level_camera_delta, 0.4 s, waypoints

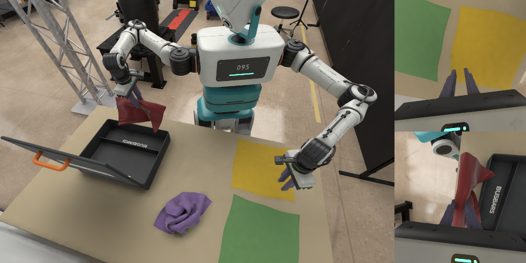R -306 612 659, 6 98 19, -27 20 -94, 29. L 337 710 268, 0 100 0, -8 0 100, 25. Base. Camera 780, -2 79 61, 100 2 0

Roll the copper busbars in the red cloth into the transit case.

R504515511509500498492 L500500500500500500501 B500500500
